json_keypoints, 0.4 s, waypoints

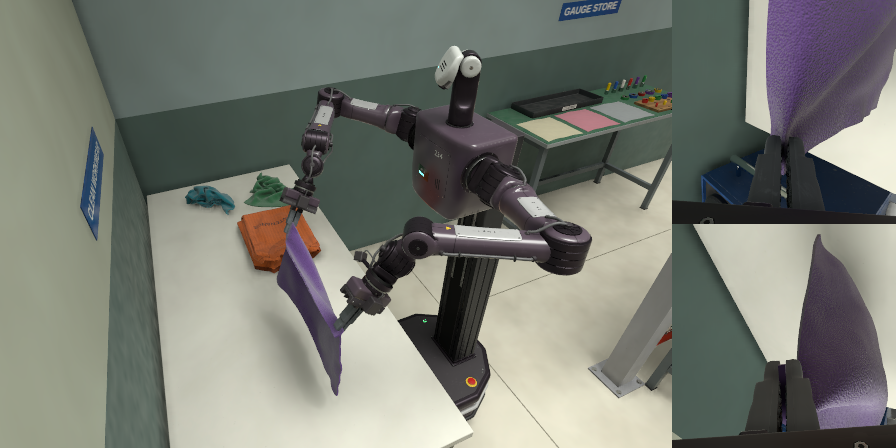R 590 -64 1144, 56 36 -75, -83 23 -51, 3. L 591 342 1146, 67 0 -74, -74 0 -67, 4. Base. Camera 831 936 1921, -30 -74 -60, -92 39 -3
{"right": {"points": [523.5, -107.0, 1234.1, 599.8, -66.7, 1150.0, 580.7, -61.5, 1138.3]}, "left": {"points": [510.7, 341.6, 1234.9, 581.9, 341.6, 1137.6, 599.7, 341.6, 1153.6]}, "base": [0.0, 0.0, 0.000]}

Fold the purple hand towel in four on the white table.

{"right": {"points": [519.7, -84.6, 1239.2, 598.4, -65.2, 1150.2, 581.4, -62.8, 1138.1]}, "left": {"points": [510.6, 342.1, 1234.6, 582.8, 342.1, 1138.1, 599.3, 342.1, 1153.0]}, "base": [0.0, -0.1, 0.000]}
